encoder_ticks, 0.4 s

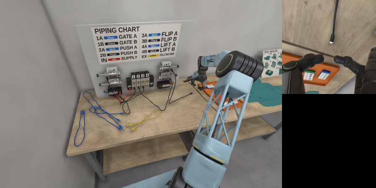R joints 51 50 24 69 -27 55 -41, 737 -564 82, 10 -16 -98, 95 30 5, 26, tips 0 -26 158, 30 121 160, 0 23 160, -30 124 157. Torso joints 468. Base. Head -16 40. Camera 22 179 749, 74 -21 -64, -28 -96 0
2633,2620,2316,2833,1745,2676,1583,26,0,-26,158,30,121,160,0,23,160,-30,124,157,468,0,0,2048,1865,2503

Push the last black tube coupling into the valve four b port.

2598,2582,2269,2950,1722,2554,1704,26,0,-26,158,30,125,156,0,23,161,-30,124,157,468,0,0,2048,1864,2503
